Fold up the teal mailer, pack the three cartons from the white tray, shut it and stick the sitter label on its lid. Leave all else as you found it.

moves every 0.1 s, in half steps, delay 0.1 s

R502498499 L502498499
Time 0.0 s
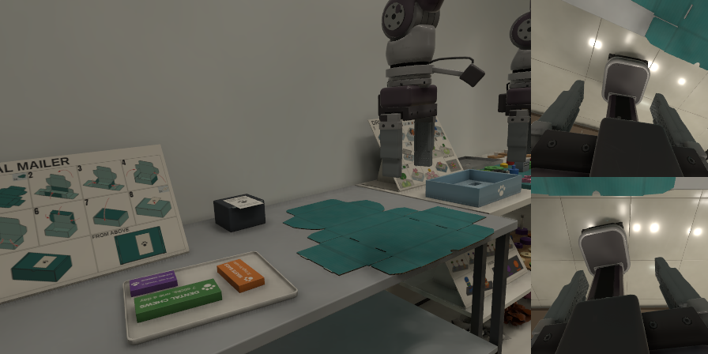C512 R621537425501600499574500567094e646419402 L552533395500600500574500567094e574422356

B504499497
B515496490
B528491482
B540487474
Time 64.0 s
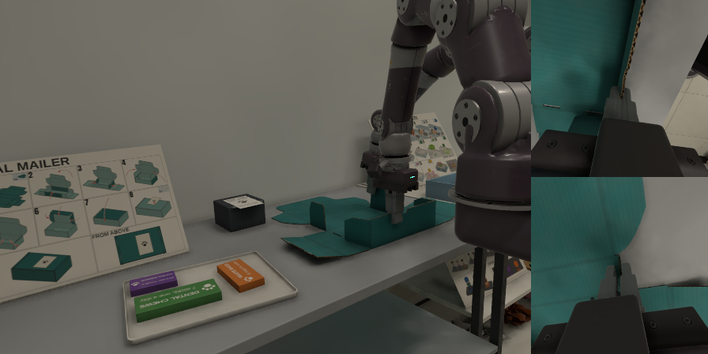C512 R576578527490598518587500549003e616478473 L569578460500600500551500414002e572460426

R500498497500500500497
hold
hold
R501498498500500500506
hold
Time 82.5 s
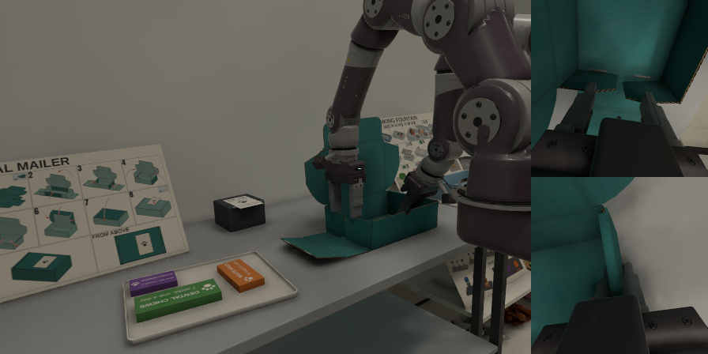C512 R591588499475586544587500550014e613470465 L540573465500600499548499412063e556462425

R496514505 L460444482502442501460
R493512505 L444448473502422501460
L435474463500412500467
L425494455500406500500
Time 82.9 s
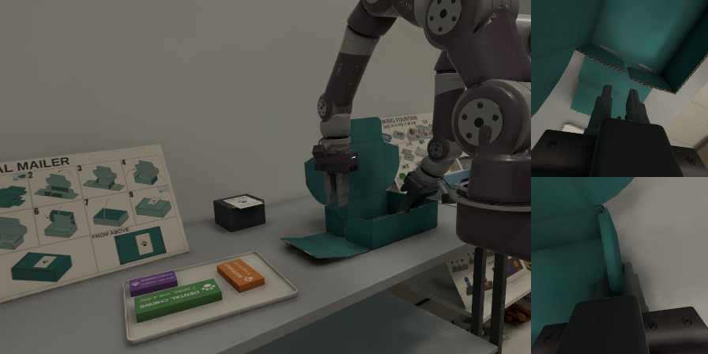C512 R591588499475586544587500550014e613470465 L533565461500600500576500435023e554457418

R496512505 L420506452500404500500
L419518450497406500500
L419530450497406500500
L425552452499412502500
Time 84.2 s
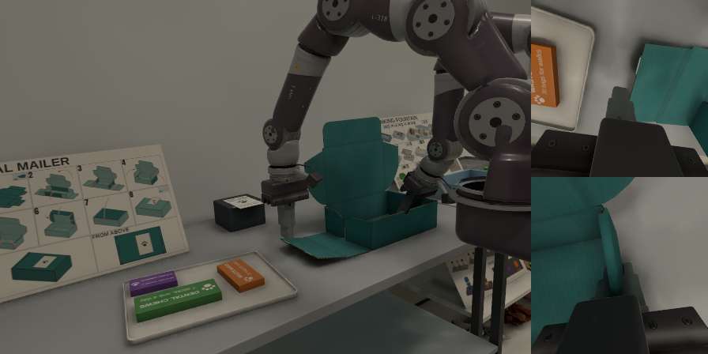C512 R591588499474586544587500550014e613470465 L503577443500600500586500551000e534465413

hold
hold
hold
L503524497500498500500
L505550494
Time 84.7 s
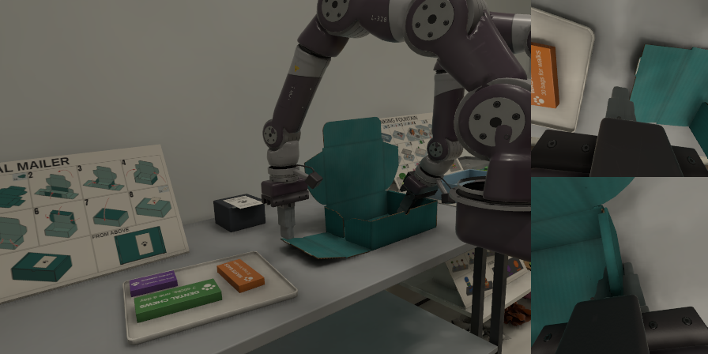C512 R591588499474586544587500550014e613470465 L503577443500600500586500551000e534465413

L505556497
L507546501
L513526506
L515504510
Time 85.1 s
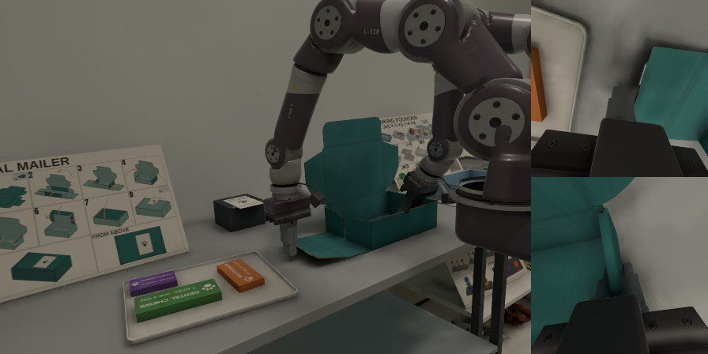C512 R591588499474586544587500550014e613470465 L504588442500600500585500552000e531472416

L513480509505500494500
L510464506510500488500
L512448508513500482500
L518436513517500477500
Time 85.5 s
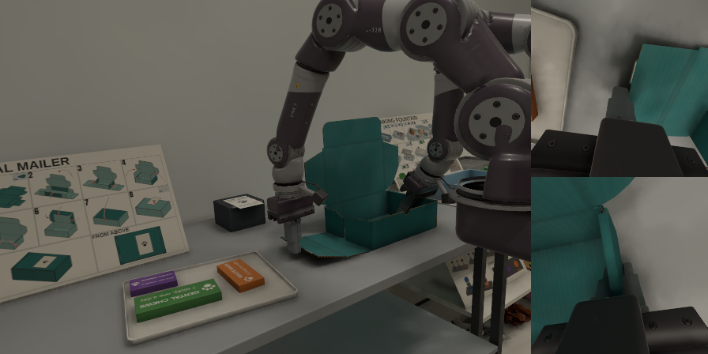C512 R591588499474586544587500550014e613470465 L506585444504600504585495552000e532470415

L528434519518500476500
L533442520518500476500
L522464514511500483500
hold
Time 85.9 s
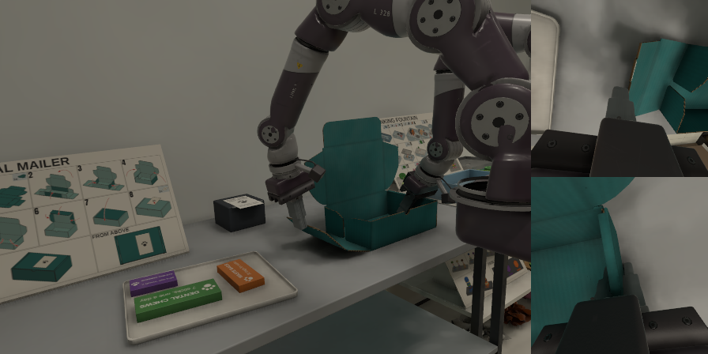C512 R591588499474586544586500550014e613470465 L512571447521597516583474550000e533463409

hold
hold
L518482510504498495500
L538464520506496492500
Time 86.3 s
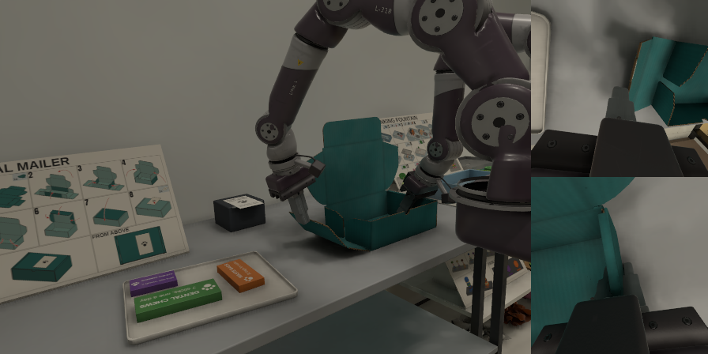C512 R591588499474586544586500550014e613470465 L513570447524596517582471549000e533462409

L553456527505498494500
L560458535
L563464540503500500500
L561472539
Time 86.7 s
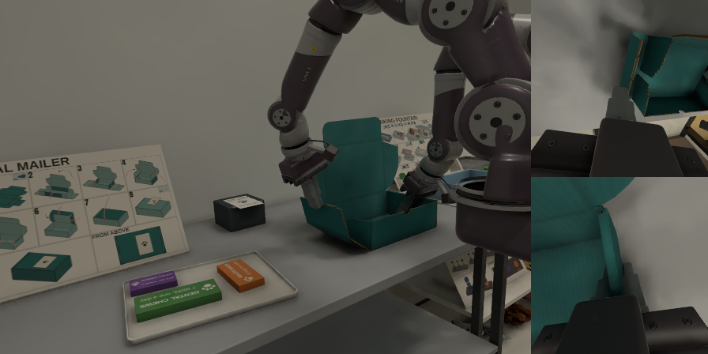C512 R591588499474586544586500550014e613470465 L523561453526594521580466550000e541456408

L539484525
L513494509
hold
hold
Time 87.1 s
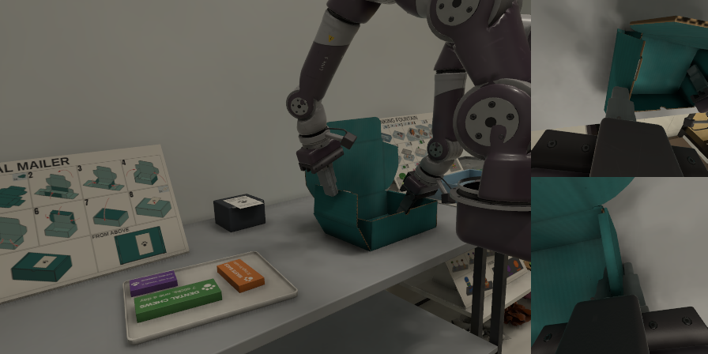C512 R591588499474586544586500550014e613470465 L531557458526594522580466549000e546453408

L509512508500498500540
L521520515500498500540
L532522522501500498534
L538520527503500497500
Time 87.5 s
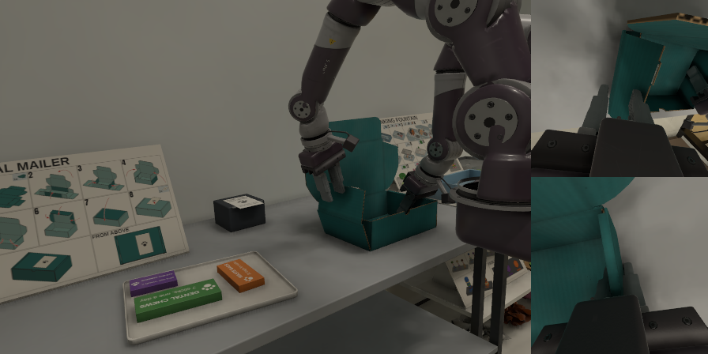C512 R591588499474586544586500550014e613470465 L534560460526594522580466550050e547455411

L535526524503500497500
L530530517503500497500
L516518509
L505506504
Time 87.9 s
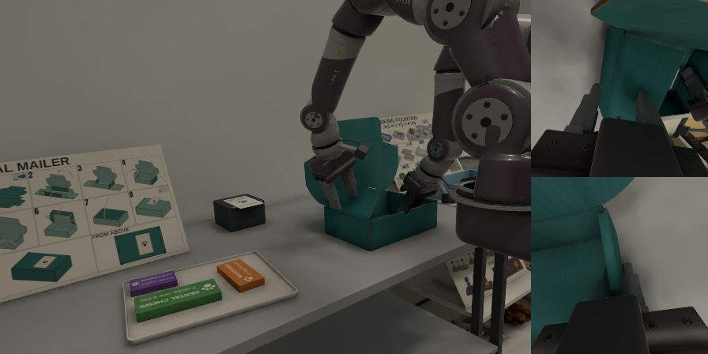C512 R591588499474586544586500550014e613470465 L540565464528593524579463549050e548458414

hold
L500502500
Re493516502 L500506500e495498506
L504522498
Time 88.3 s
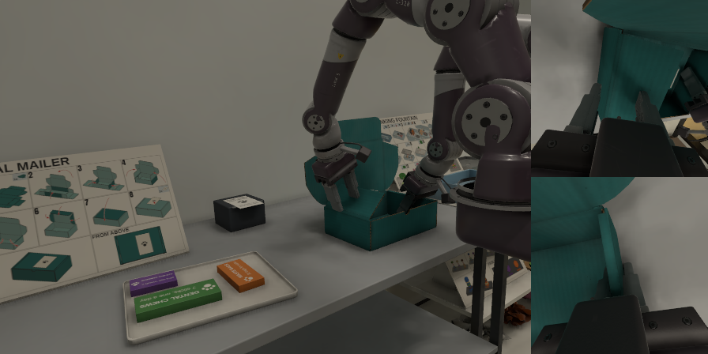C512 R591588499474586544586500550014e613470465 L541566464529593524579463549050e548458415

L507540498
L509542502499500504500
L509538505498500512500
L508536506495498522500
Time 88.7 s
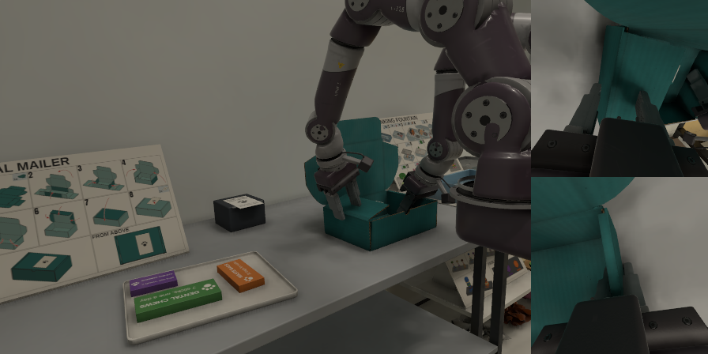C512 R591588499474586544586500550014e614470465 L543573465527593524579464550050e548462419

L503534505494496529500
L499524504497498529500
L497516503498498524500
L497512503499498523500
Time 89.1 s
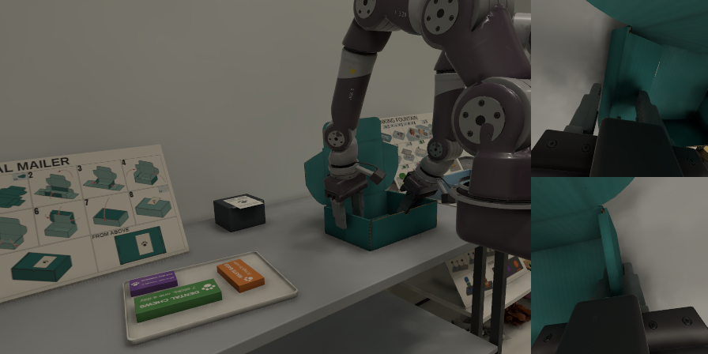C512 R591588499474586544586500550014e614470465 L543579466509597522583481552050e553462423

L490510502496498526500
L492512503499498523500
L495516512517498517500
L491520513531498516500
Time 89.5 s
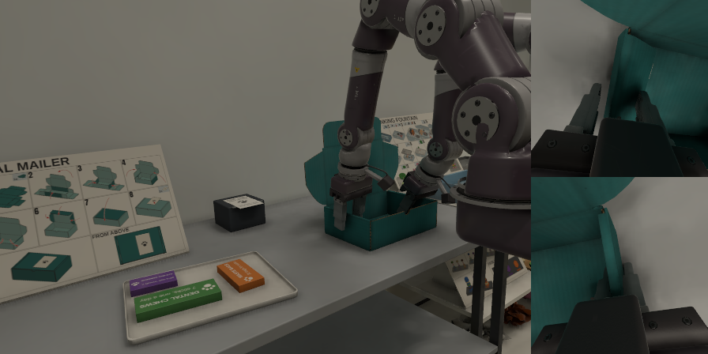C512 R591588499474586544587500550014e614470465 L542580466494597522584494553050e556461427

L487516512538498514500
L485512511535496514500
L489506507522498508500
L495502503507500504500
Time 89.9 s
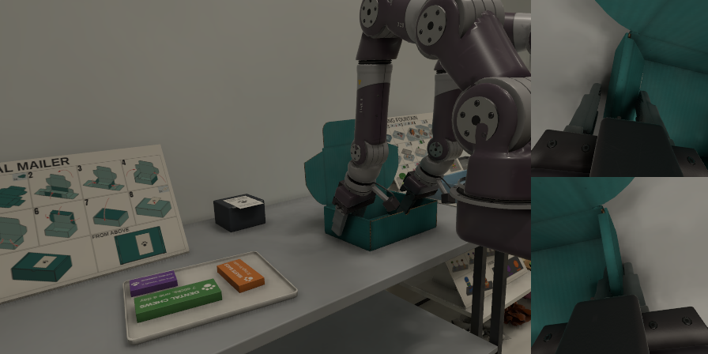C512 R591588499474586544587500550014e614470465 L540584469483587546584489553050e555466429

hold
hold
L493504496502498501460
L488504495502498504460
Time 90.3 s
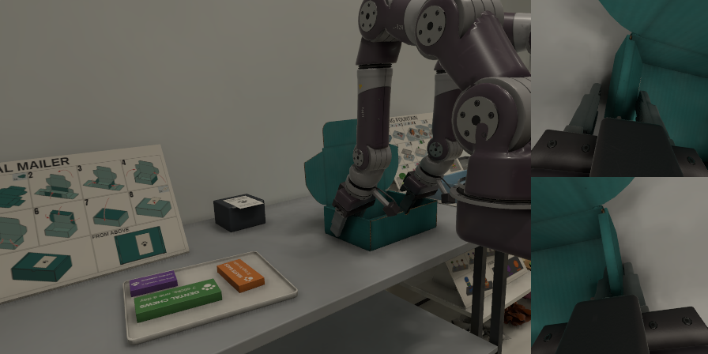C512 R591588499474586544587500550014e614470465 L540584470482586548584488552049e555467429

L487504494495500515465
L487504494491500523500
L491508495490498518500
hold
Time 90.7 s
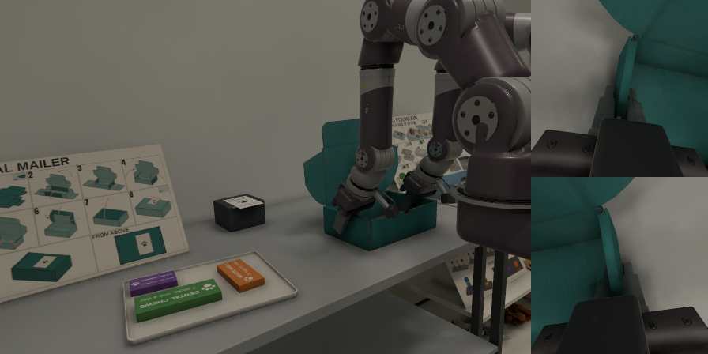C512 R590588499474586544587500550014e613470465 L538584469476585547585495552016e557467430

hold
hold
hold
hold
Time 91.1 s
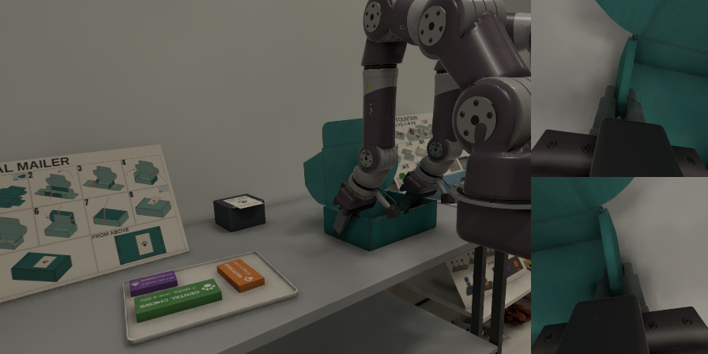C512 R590588499474586544587500550014e613470465 L538584469474585546585498552015e557467430

hold
hold
L494516500497502503508
L493524502
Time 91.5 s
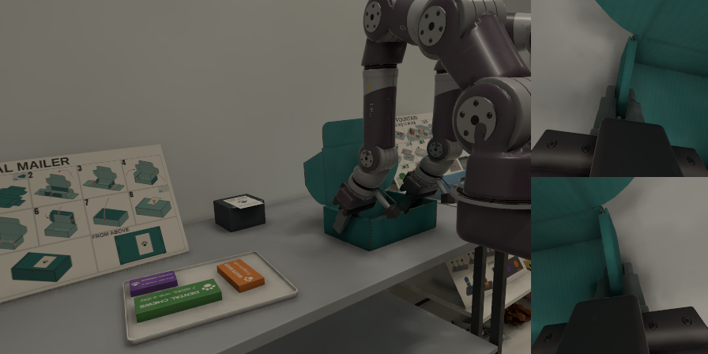C512 R590588499474586544587500550014e613470465 L538584469473585546585498552014e558467430

L493530502497502503500
L496528502
L496524502
L497524500
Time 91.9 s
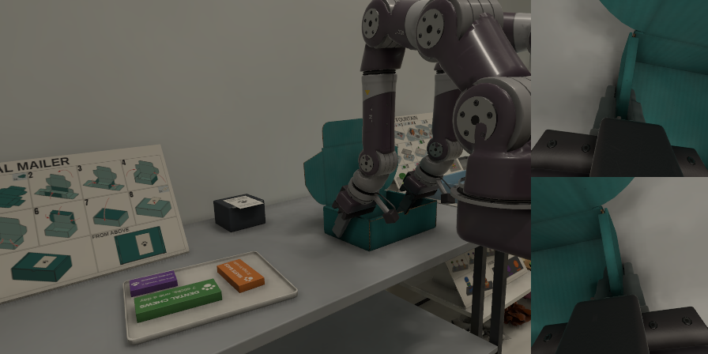C512 R590588499474586544587500550014e613470465 L538586469473585546586500551014e557470432

hold
hold
L496520502
hold
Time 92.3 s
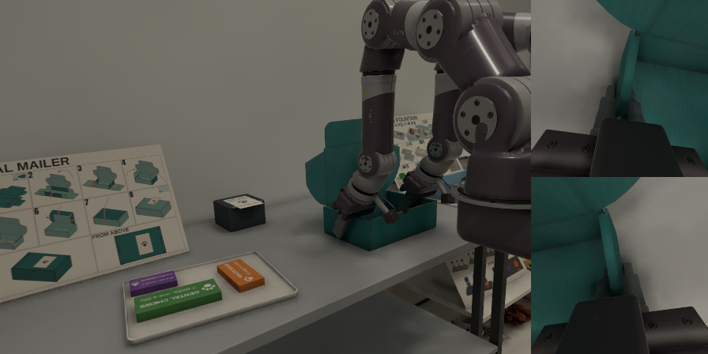C512 R590588499474586544587500550014e613470465 L538587469473585545586500551014e557470432

hold
hold
L496522502
L496526502
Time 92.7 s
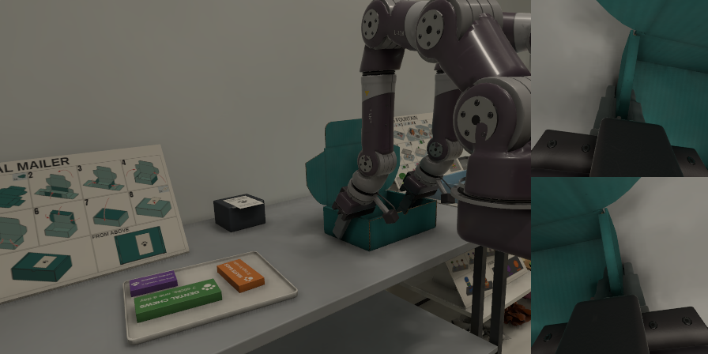C512 R590588499474586544587500550014e613470465 L538587469473585545586500551014e557470432

hold
hold
hold
hold
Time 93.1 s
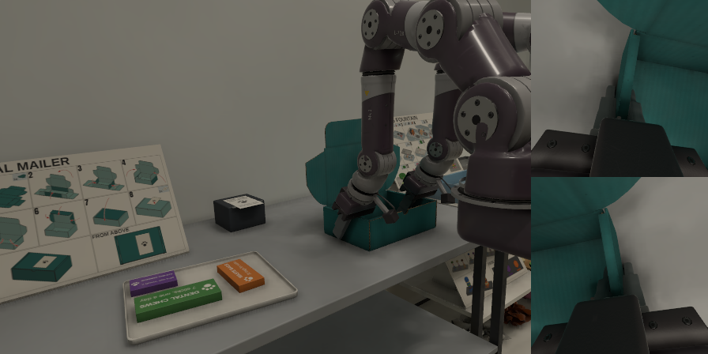C512 R590588499474586545587500550014e613470465 L538587469474586544586500551014e557470432

R499504507504498501521 L496506502503498503521
R498492512503496503500 L494486500504498501500
R497476510498498512500 L496470502511498493500
R502468501491500516500 L501464498513500485500
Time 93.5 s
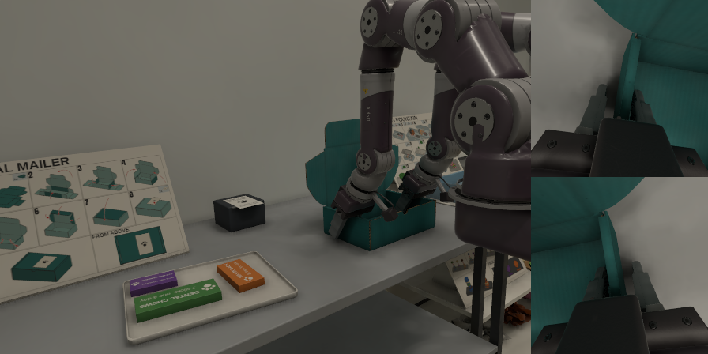C512 R590586501472586544586501551035e614469465 L537585469474586545585498552035e557468431

R504476495492500512500 L504476495508500488500
L501490496
hold
hold
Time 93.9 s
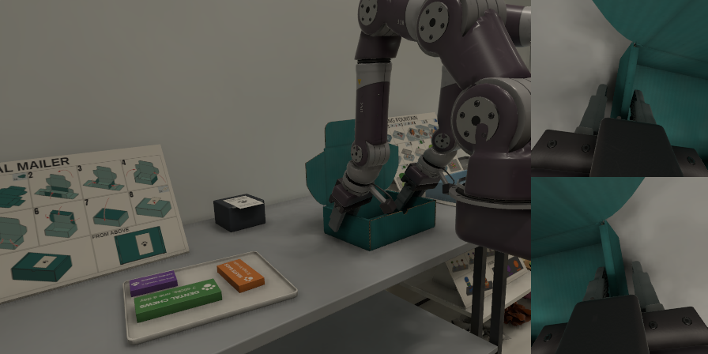C512 R590582501467585540586510551035e619465466 L537581469480585548585490552035e555464427

hold
hold
L503500497
R504500498 L503500497
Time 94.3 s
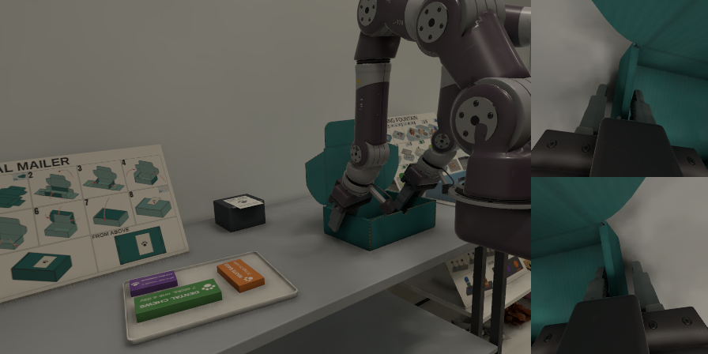C512 R590583501467585540586510551035e619465466 L537581469480585548585490552035e555464427

L503500497
hold
hold
R504474493488498487500 L505474491484502494500
R507448485474496475500 L509448484466504487500
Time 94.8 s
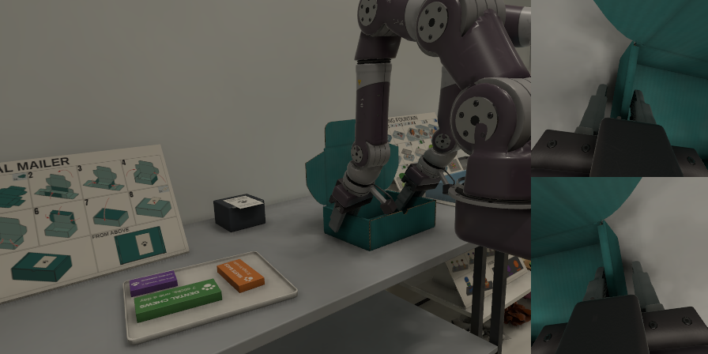C512 R591582500468586539586509551035e620463465 L538581468481586547585491552035e555462425

R510438479469496471500 L514438480460504482500
R513440479466496469500 L514442480457502482500
R513446479465498470500 L511446483457502482500
R519452487469494471500 L503452479460504485500
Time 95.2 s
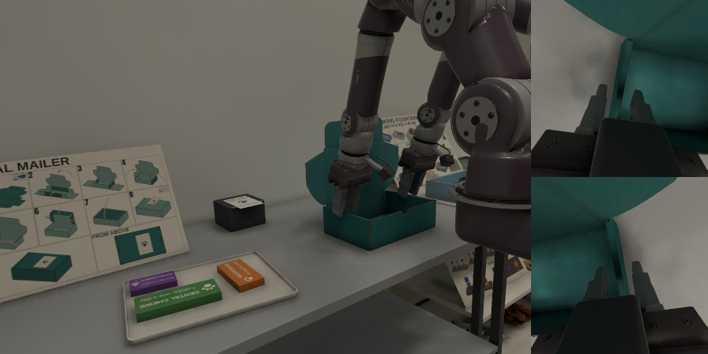C512 R592571497484597519585504552035e624454460 L540570465491597523585496552035e558453420

R553464511481466479500 L465470455472524492500
R589474537492436488500 L426486429487544497500
R605478550497422492500 L410492418493552499500
R604480560500416494500 L404494415494556500500
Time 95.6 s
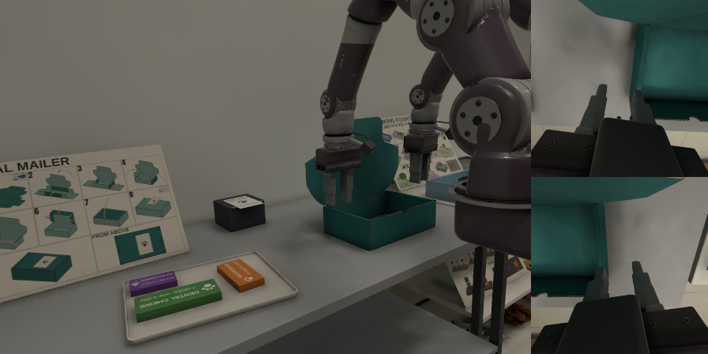C512 R606563501497600502565501576035e633450463 L530563453499600504595499532035e550450413

R589484578504414498500 L402506421494562500500
R571490595509414502500 L400520426495570503500
R554494609512414508500 L399534430496580505500
R542496614514416512500 L400542433497586503500
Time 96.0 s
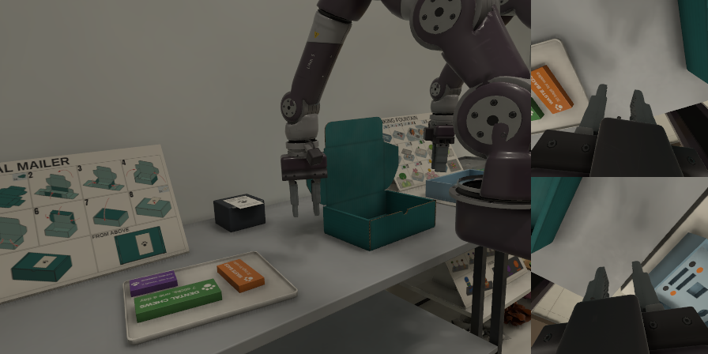C512 R624560519493600502506498600035e643454472 L508565437501600501599500483035e537454407

R535496616515418513500 L398540434499590502500
R531496608515422513500 L395534435500594503500
R521498565511452509500 L394526433499596504500
R509498523506482502500 L400518436499590504500
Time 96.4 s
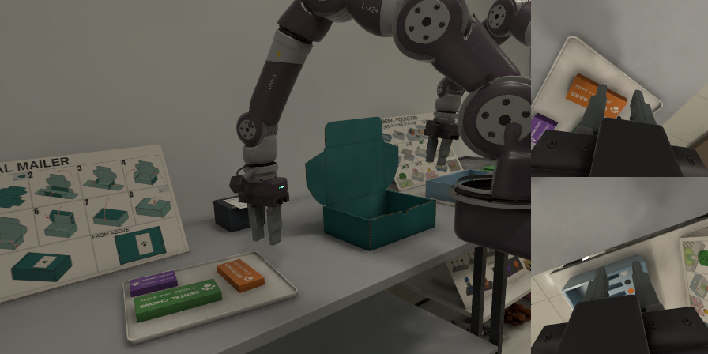C512 R631560542482598503451488586035e650464483 L486574423501600500565499424035e522463401

L437510457500556503500
L479504482500520503500
R503500500502502501500 L497498497
L502496501
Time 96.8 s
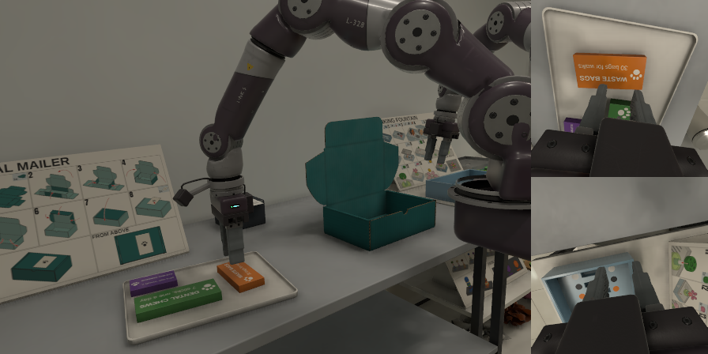C512 R631559543481598504448486584035e650464483 L475576416501600500536500407035e517466398

hold
hold
hold
hold
